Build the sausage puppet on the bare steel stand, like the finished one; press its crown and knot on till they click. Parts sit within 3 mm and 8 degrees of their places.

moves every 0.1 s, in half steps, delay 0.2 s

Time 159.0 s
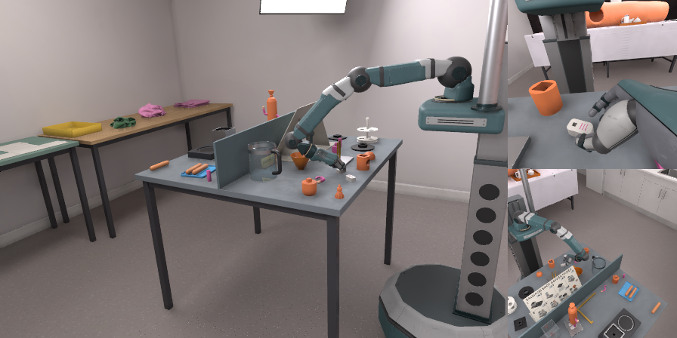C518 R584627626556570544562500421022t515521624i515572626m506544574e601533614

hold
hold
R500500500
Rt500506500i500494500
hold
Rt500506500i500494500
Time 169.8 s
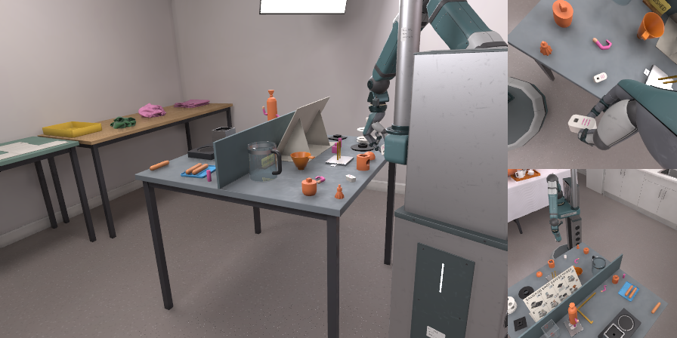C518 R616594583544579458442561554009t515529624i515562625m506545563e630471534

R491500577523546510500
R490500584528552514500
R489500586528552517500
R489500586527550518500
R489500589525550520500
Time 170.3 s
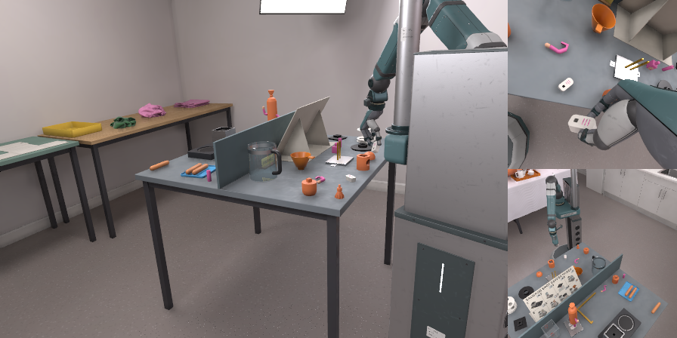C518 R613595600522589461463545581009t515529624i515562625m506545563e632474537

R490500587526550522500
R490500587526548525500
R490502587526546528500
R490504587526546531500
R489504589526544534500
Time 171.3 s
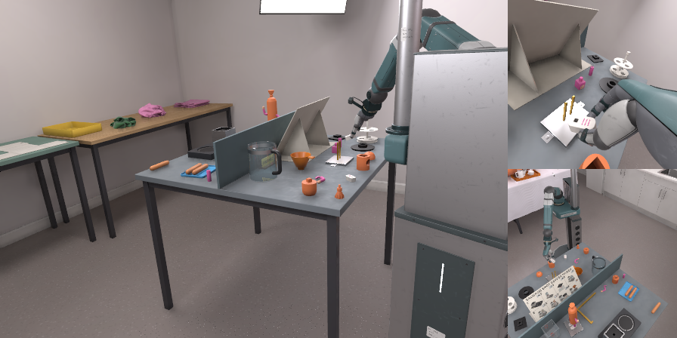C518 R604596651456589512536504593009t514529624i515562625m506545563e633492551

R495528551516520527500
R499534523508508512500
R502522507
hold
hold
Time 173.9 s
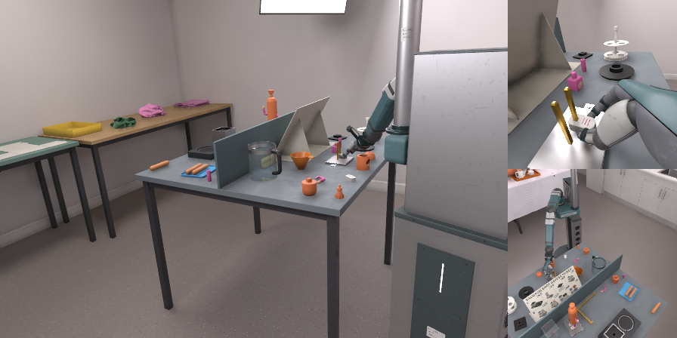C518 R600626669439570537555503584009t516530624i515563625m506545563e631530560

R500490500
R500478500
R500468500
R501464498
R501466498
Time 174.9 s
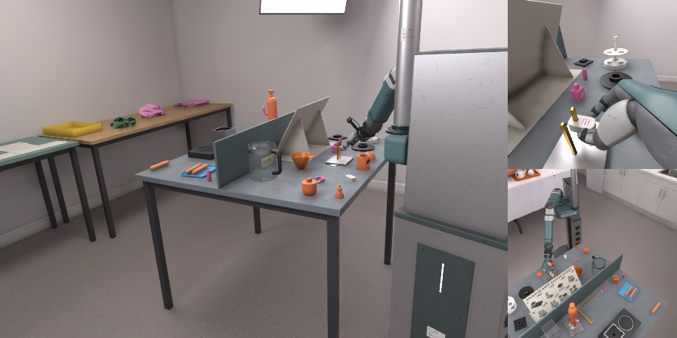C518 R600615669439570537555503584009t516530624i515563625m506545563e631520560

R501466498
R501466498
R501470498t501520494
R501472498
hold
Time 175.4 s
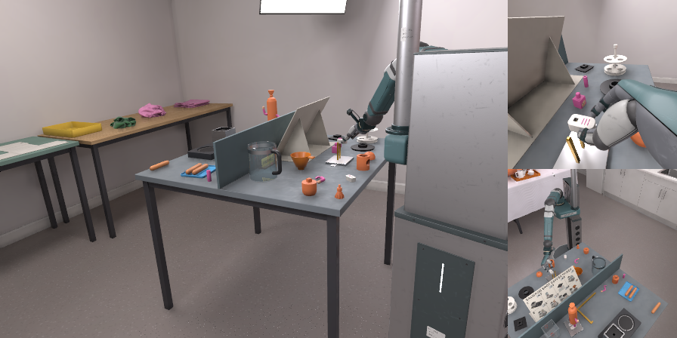C518 R600606669439570537555504584009t516530624i515563625m506545563e632513558

R500496500
hold
hold
R497504500
R494508500498498499500
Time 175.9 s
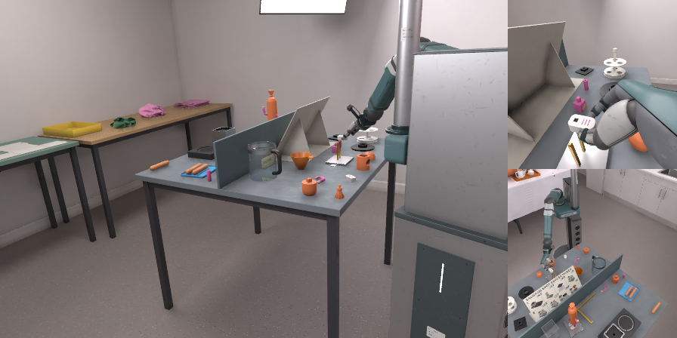C518 R601603669439570537555504584009t515530624i515563625m506545563e632510558

R497512500
R500512500
R500516500
R500526500
R497538500500500500500
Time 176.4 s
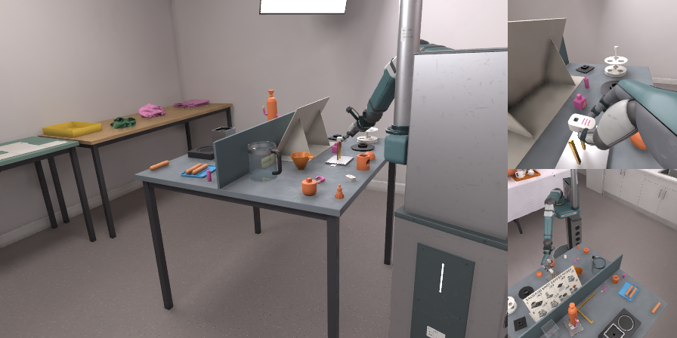C518 R600605669439571536554504584009t515530624i515563625m506545563e632512558

R497542500
R500540500
R503540500
R500538500
R500538500
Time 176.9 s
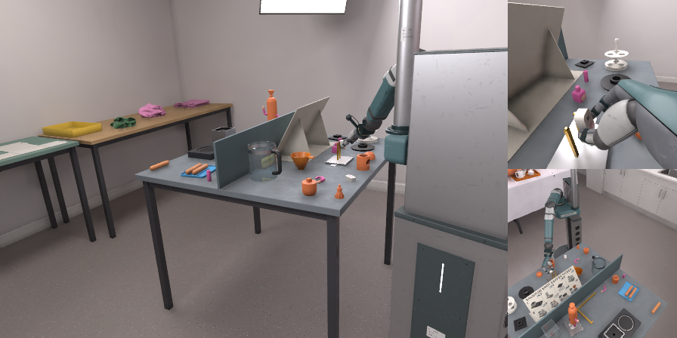C518 R600614668439571536554504584009t515530624i515563625m506545563e631520559

R500534500
R501530498
R501522498
R502514501
hold
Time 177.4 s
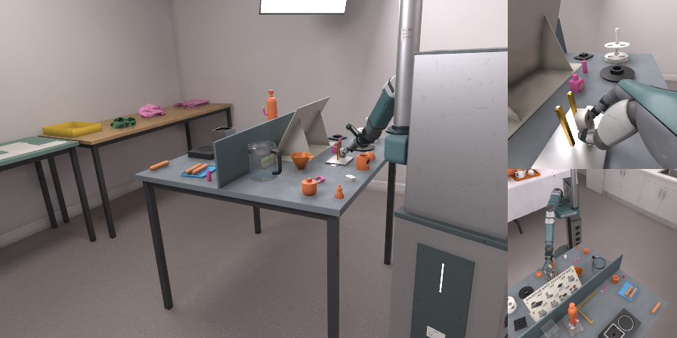C518 R600624668439571536554504584009t515530624i515563625m506545563e631529560

R501506498
hold
hold
R505492497
R508478494
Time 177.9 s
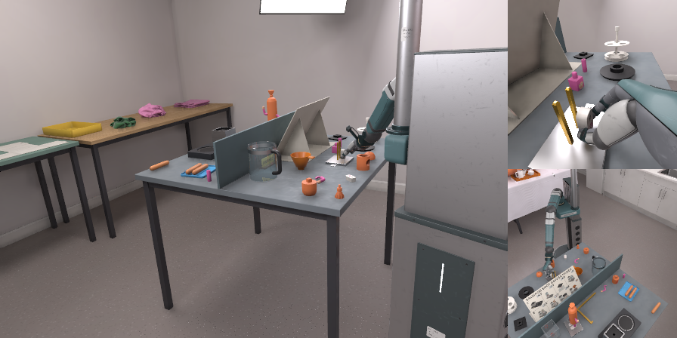C518 R600626669439570537554503584009t516530624i515562625m506545563e631531560

R512462492500502500500
R515452489
R518446489500502500500
R519446487500502500500
R518452489500502500500
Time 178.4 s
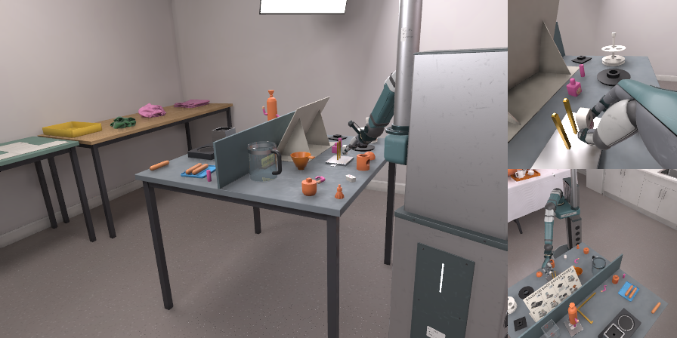C518 R602619667440570537555503583009t515530624i515563625m506545563e632522560

R512462492
R507480495
R501494498
hold
hold
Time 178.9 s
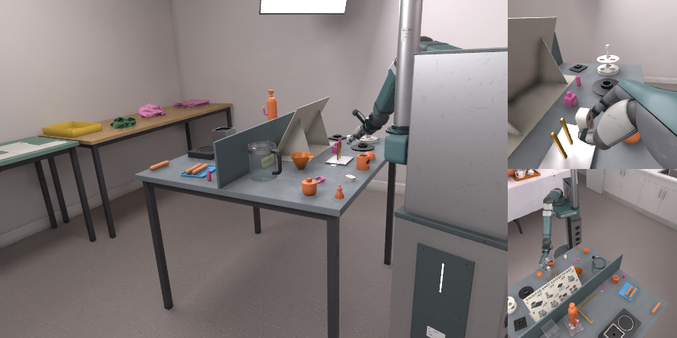C518 R607607665440570538557503582009t515530624i515563625m506545563e634510558

R501494490501494490500
R503488479503486481500
R505482467505478470500
R507480456507472461500
R507476453507468458500
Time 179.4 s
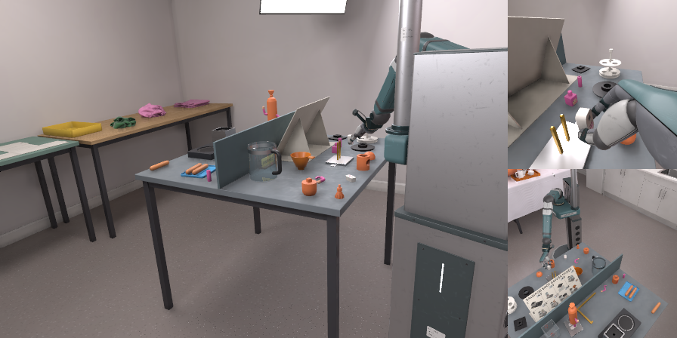C518 R607606661445576535550496586009t515530624i515563625m506545563e634507557

R505476451506468457500
R504478450506468457500
R502478452507466456500
R504480453507468458500
R504482456507470461500
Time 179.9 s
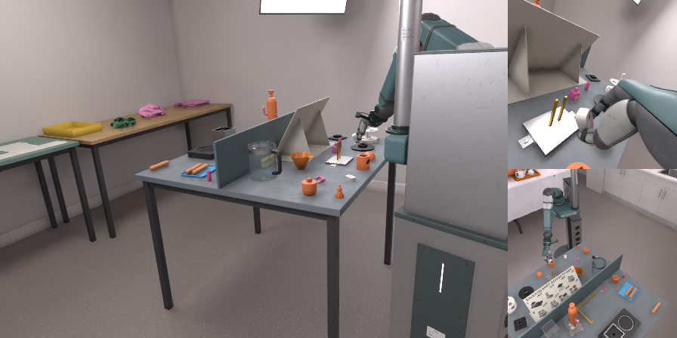C518 R610601648470591528517476596009t515530624i515563625m506545563e635493552

R503484466505476470500
R501490477501484480500
R499496489501492490500
hold
hold
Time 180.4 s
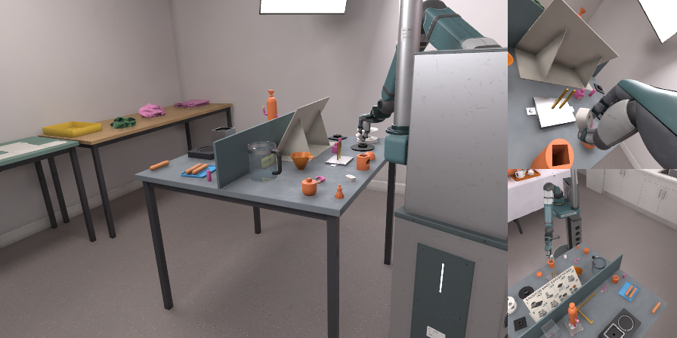C518 R612597639490595529487470595009t515530624i515563625m506545563e634484546

B499500501
B491500504
B477500509
B462499515
B452499520
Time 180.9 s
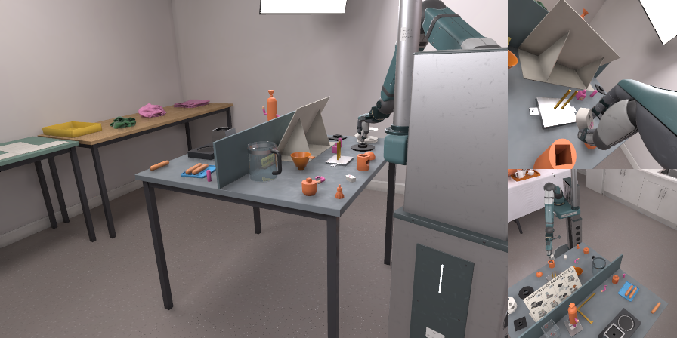C518 R609597637490595528487470595009t515530624i515563625m506545563e633484545

B446499521
R501500498 B446499521
B451499519
R503498500 B462499515
R506500502 B477500509
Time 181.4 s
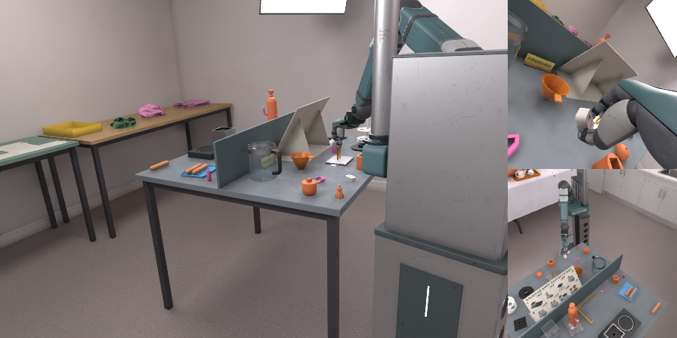C518 R576597616488595528479470593009t515530624i515563625m506545563e608484527

hold
hold
hold
hold
R497498497
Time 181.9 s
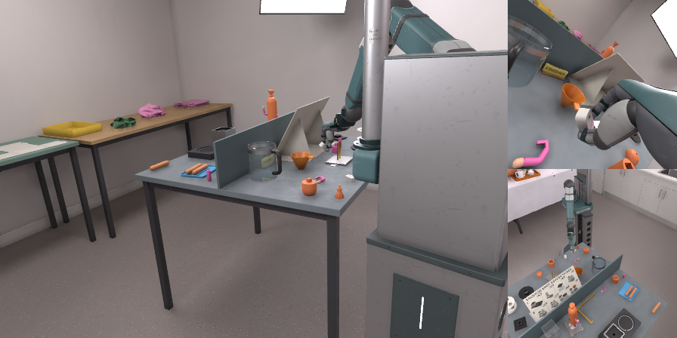C518 R567597609487595528477470593009t515530624i515563625m506545563e598484519

hold
hold
hold
R503510487504492490500
R507524471507482477500
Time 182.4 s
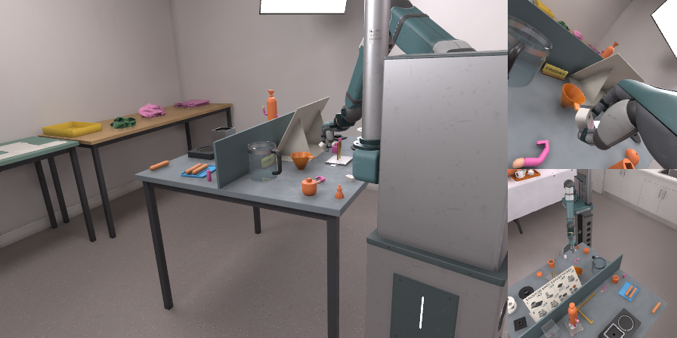C518 R567597609487595528477470593009t515530624i515563625m506545563e598484519

R508538457511472467500
R511548448513466458500
R513552442514462454500
R513552442514462454500
R513552442515462455500
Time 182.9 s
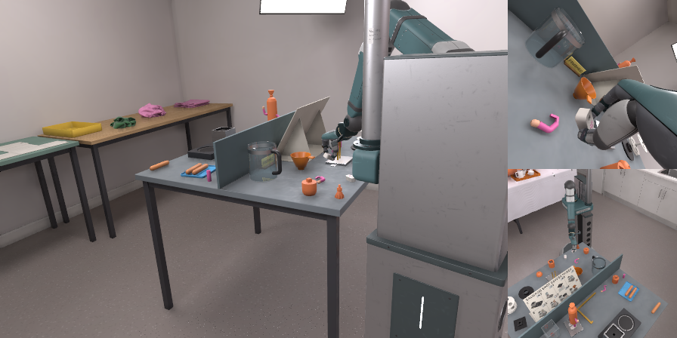C518 R570606599507593536449473581009t515530624i515563625m506545563e597485520

R515552444515462455500
R513554448514466459500
R510554458512472468500
R507552477506484481500
R502544491501494493500
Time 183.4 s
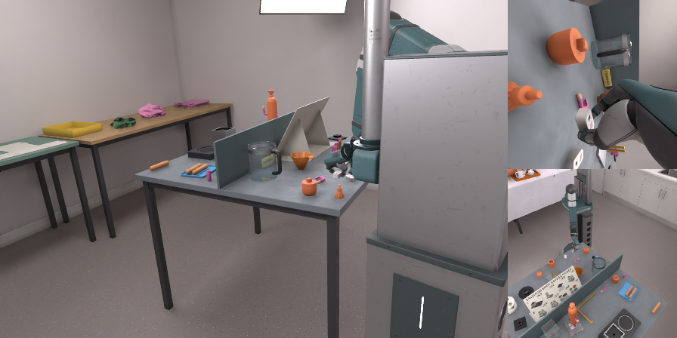C518 R574620585528579555417491555009t515530624i515563625m506545563e593492523

R501532498
R500520500
R500510500
hold
hold
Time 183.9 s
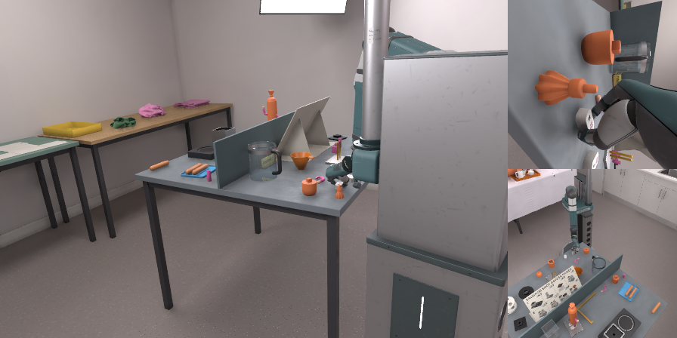C518 R575629583530576557414495551009t515530624i515563625m506545563e591501526

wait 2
Rt501515496i502486496
Rt501505499i501495499
Rt500499500i500501500
Rt500497500i500503500
Rt500495500i500504500
Rt500494500i500506500m500499505
Rt500496500m500499506
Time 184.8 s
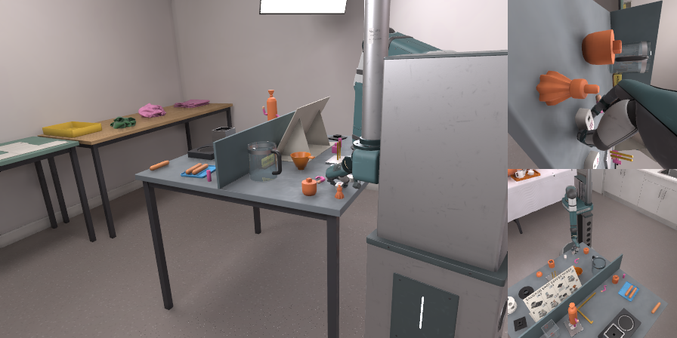C518 R575629583529577557414495551013t515527624i515566626m506545563e591501526

Rt500499500i500502500m500500506
Rm500500506
Rm500500502
Rm500500502
Rm500500502
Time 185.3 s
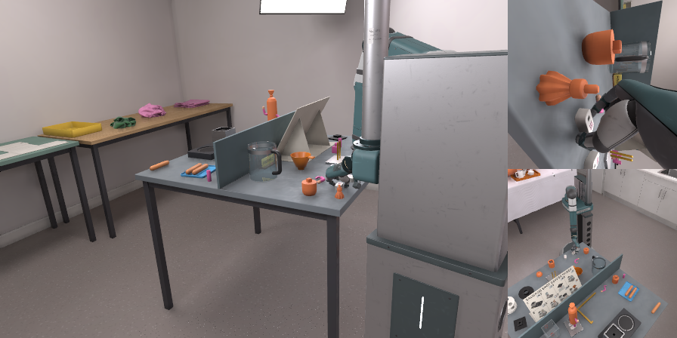C518 R575629583529577557414495551019t515523624i515570626m506544571e591501526

Rm500500503
R500496497t500495500i500505500
R498480493t500485500i500515500
R495462490500500503500
R497456500494510513500
R500460518489522525500
R505470534485532535500
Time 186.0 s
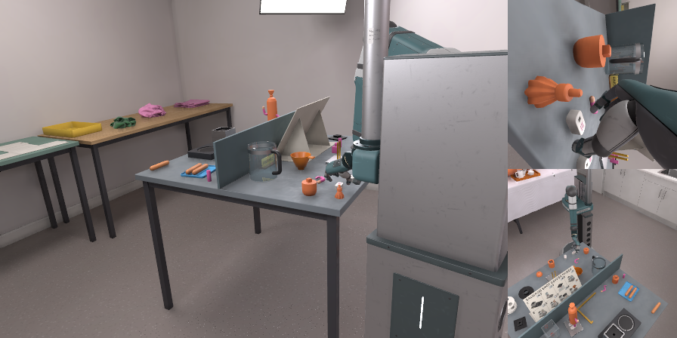C518 R574624582528577557415493552039t515510625i515584626m507544574e591497525

R510476543484540542500
R513480546484542542500
R513480546484540542500
R512482545486540543500
R510484543487540542500
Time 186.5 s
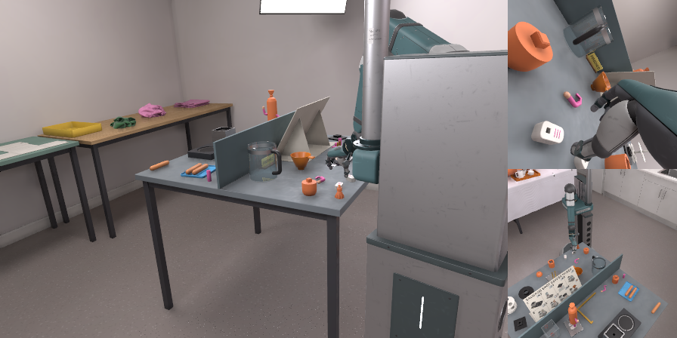C518 R576617592514592537443477579042t515508624i515585626m507544574e596491523

R509486535489532533500
R509490524493522523500
hold
R502498504500502503500
hold
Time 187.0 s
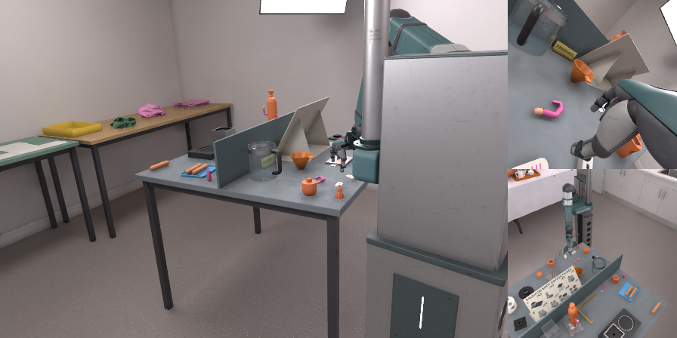C518 R577614600493596526476473593042t515508624i515585626m507544574e600491524

hold
R501500498 B499500500
B490500500
B476500500
B466500502
B466500503
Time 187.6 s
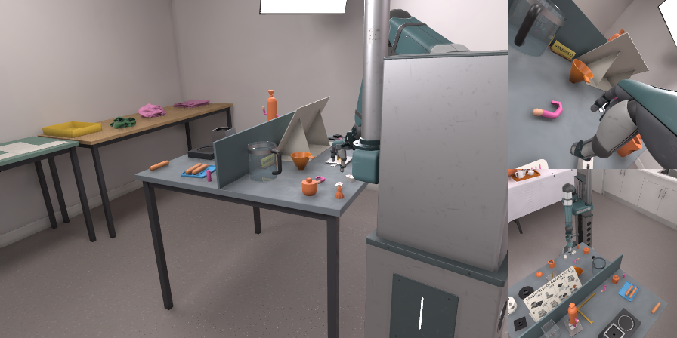C518 R577614600493596526476473593042t515508624i515585626m507544574e600491523

B476500503
hold
hold
hold
hold
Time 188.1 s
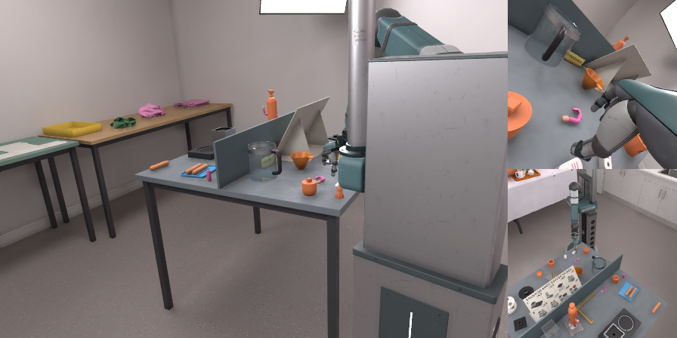C518 R566613589493596527476473593042t515508624i515585626m507544574e590491513

hold
hold
hold
hold
hold
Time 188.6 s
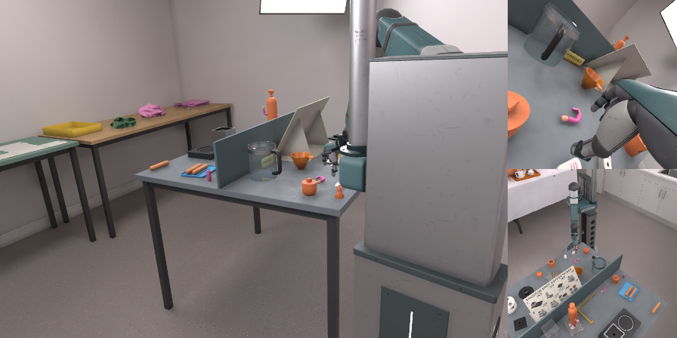C518 R566614590493596526476473593042t515508624i515585626m507544574e590491513

R507502495496510510500
R516506490494520522500
R526508485491532532500
R531512479487538539500
R533512478489542543500
